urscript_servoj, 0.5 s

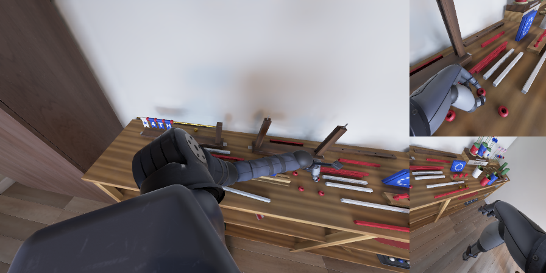R joints 72 48 -49 121 -121 102 -124, 511 -201 1177, 0 0 -100, 100 0 0, 96, tips 15 -12 123, 21 106 124, 4 106 125, -13 107 122, -28 104 102. L joints 29 14 -17 74 14 -52 56, 697 191 875, 26 -46 -84, -86 -51 1, 8, tips 15 -30 124, 15 -61 125, 6 -44 68, -10 -40 60, -21 -39 54. Torso joints 775. Base. Head 70 46. Camera 78 75 1487, 24 65 -72, 94 -34 0
servoj([1.2601, 0.8383, -0.8501, 2.1122, -2.1172, 1.7890, -2.1562]) # right
rq_move(0) # right
set_thumb([0.015, -0.012, 0.123]) # right
set_index([0.021, 0.106, 0.124]) # right
set_middle([0.004, 0.106, 0.125]) # right
set_ring([-0.013, 0.107, 0.122]) # right
set_little([-0.028, 0.104, 0.102]) # right
servoj([0.5137, 0.2431, -0.3024, 1.2855, 0.2443, -0.9059, 0.9703]) # left
rq_move(234) # left
set_thumb([0.015, -0.030, 0.124]) # left
set_index([0.015, -0.061, 0.125]) # left
set_middle([0.006, -0.044, 0.068]) # left
set_ring([-0.010, -0.040, 0.060]) # left
set_little([-0.021, -0.039, 0.054]) # left
set_torso([0.775])
set_base([0.000, 0.000, 0.0000])
set_head([1.2223, 0.8008])

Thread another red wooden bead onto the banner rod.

servoj([1.2583, 0.8386, -0.8511, 2.1137, -2.1190, 1.7880, -2.1551]) # right
servoj([0.3780, 0.4440, -0.2221, 1.7091, 0.3235, -1.2550, 0.9922]) # left
rq_move(255) # left
set_thumb([0.016, -0.046, 0.119]) # left
set_index([0.018, -0.047, 0.120]) # left
set_middle([0.006, -0.044, 0.063]) # left
set_ring([-0.010, -0.041, 0.057]) # left
set_little([-0.021, -0.041, 0.051]) # left
set_base([0.000, 0.000, -0.0002])
set_head([1.2197, 0.8002])
